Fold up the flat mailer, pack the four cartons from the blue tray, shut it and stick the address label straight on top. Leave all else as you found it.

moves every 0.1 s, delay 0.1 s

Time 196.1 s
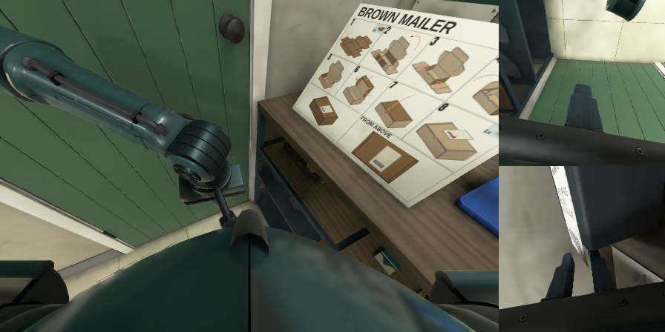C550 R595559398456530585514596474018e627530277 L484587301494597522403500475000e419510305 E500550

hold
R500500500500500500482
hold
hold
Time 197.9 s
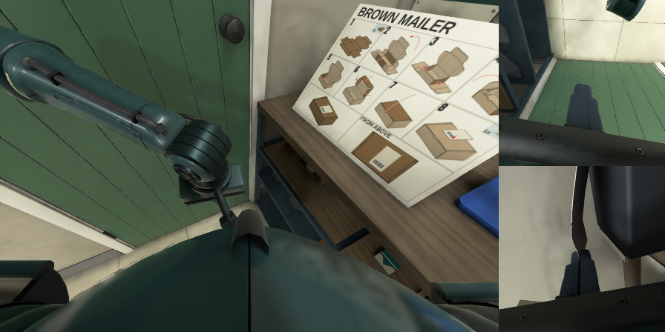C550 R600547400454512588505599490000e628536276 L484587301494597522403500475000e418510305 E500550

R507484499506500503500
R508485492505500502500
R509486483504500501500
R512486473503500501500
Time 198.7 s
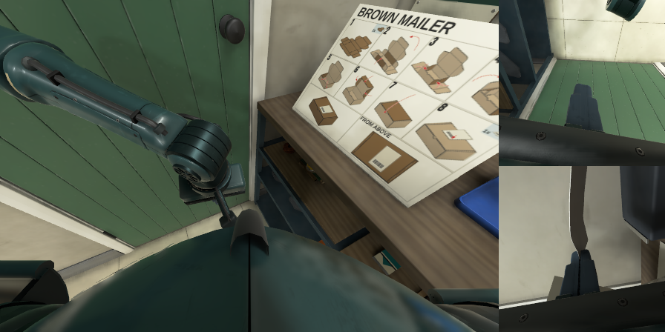C550 R608536389454499589499600501000e633537264 L484587301494597522403500475000e418510305 E500550

hold
R506499484
R511499469
R515499461
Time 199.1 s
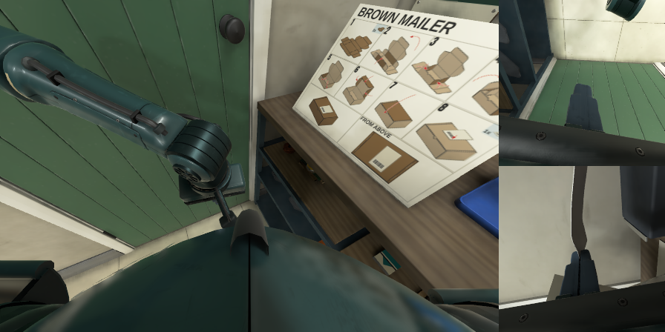C550 R608536386454499589499600501000e634536262 L484587301494597522403500475000e418510305 E500550

R513501462499500499500
R513501462
R513500462499499499500
R514501463498499499500
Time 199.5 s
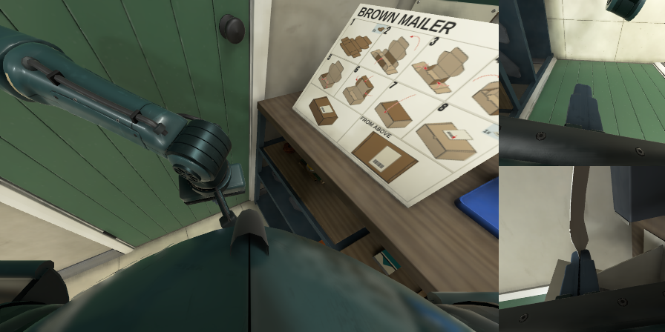C550 R615536370455500589500600500000e637535245 L484587301494597522403500475000e418510305 E500550

R515502463
R515502463498500500500
R515502463
R514502464498500499500
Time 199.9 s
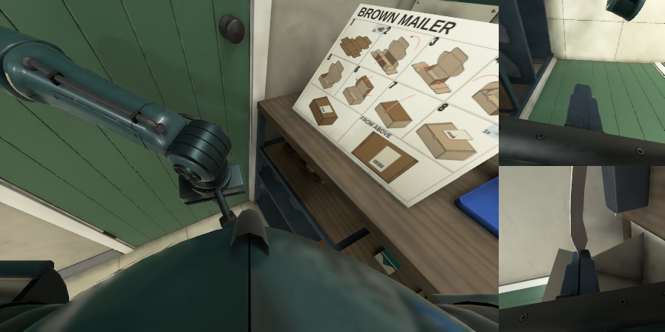C550 R621537354454502589501600498000e637532230 L484587301494597522403500475000e418510305 E500550

R514503465
R512502470499499499500
R510501476499499499500
R505501487e497501489
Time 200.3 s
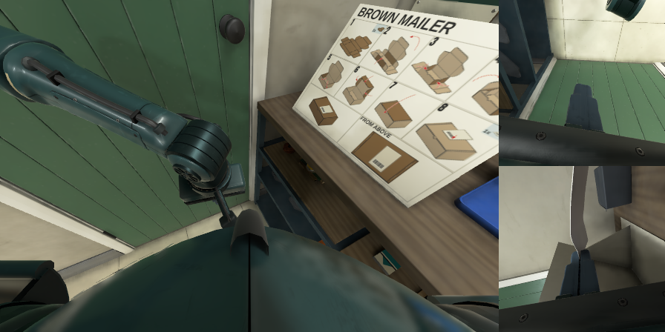C550 R627538340454504589502600496000e635530217 L484587301494597522403500475000e418510305 E500550

hold
hold
hold
hold
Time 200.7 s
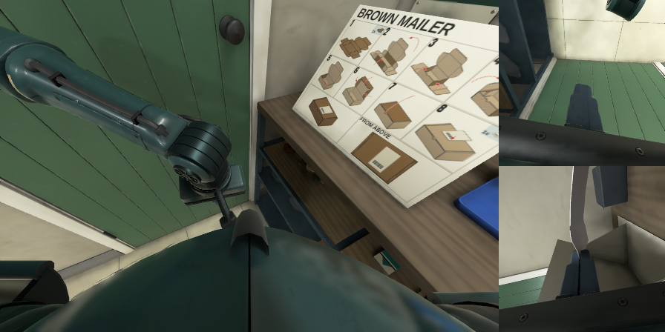C550 R628538336454505589502600495000e634530214 L484588301494597522403500475000e419510305 E500550

hold
R500499500 L500499500
R500495500e500495500 L500495500e500494500
R500489500e500489500 L500488500e500488500
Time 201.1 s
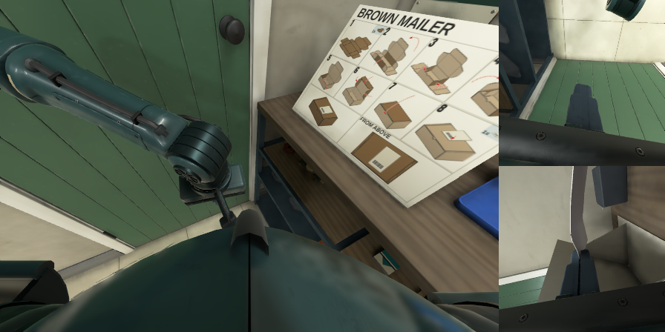C550 R628538336454505589502600495000e634530215 L484588301494597522403500475000e419510305 E500550

R500483500e500482500 L500483500e500482500
R500478500e500480500 L500479500e500479499
R500475500e500479500 L500475500e499477499
R501475500e500478499 L500475500e499477499
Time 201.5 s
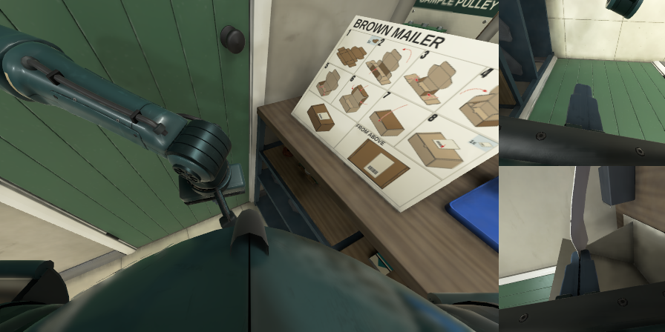C550 R628537336454505589502600495000e634530215 L484587301494597522403500475000e419509305 E500550

R500478500e500478500 L500478500e499479500
R500480500e500479500 L500480500e500480500
R500481500e500480500 L500481500e500480500
R500479500e500481500 L500480500e500480500
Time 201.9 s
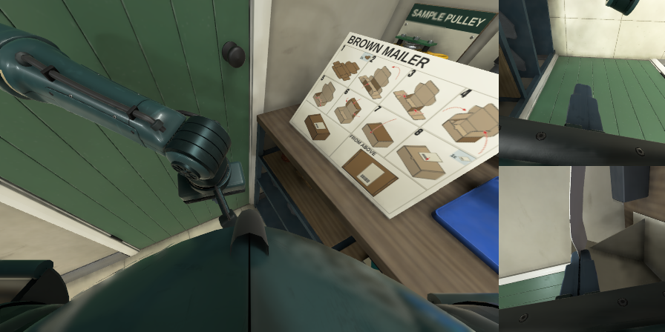C550 R629537336454505589502600495000e634530215 L484586301494597522403500475000e418509305 E500550

R500480500e500481500 L500480500e500481500
R500481500e500481500 L500481500e500481500
R500482500e500481500 L500482500e500481500
R500482500e500481500 L500482500e500482500
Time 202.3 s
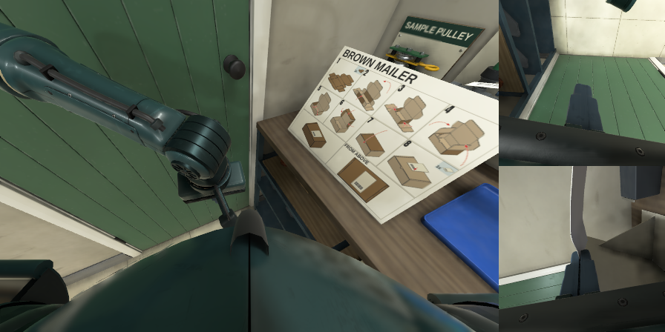C550 R629536336454505589502600495000e634530215 L484586301494597522403500475000e418509305 E500550

R500483500e500482500 L500483500e500482501
R500480500e500481499 L500480500e500480500
R500479500e500480500 L500480500e500480500
R500481500e500480500 L500481500e500481500
